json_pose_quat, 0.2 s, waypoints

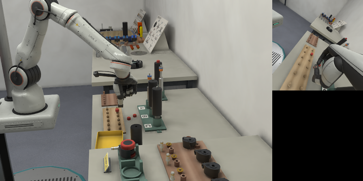R 515 -88 104, 0 2 -100, 17 98 2, 5, tips 24 46 155, 25 83 157, 9 62 96, -14 59 85, -30 57 77. Base. Camera 425 -1483 701, 11 93 -35, 99 -13 -3
{"arm": {"position": [0.515, -0.088, 0.104], "rotation": [0.001, 0.086, 0.996, 0.012], "gripper": 0.005, "thumb": [0.024, 0.046, 0.155], "index": [0.025, 0.083, 0.157], "middle": [0.009, 0.062, 0.096], "ring": [-0.014, 0.059, 0.085], "little": [-0.030, 0.057, 0.077]}, "base": [0.000, 0.000, 0.000]}

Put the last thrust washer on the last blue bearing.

{"arm": {"position": [0.544, -0.061, 0.140], "rotation": [0.004, 0.138, 0.990, 0.017], "gripper": 0.002, "thumb": [0.024, 0.048, 0.154], "index": [0.026, 0.080, 0.156]}}
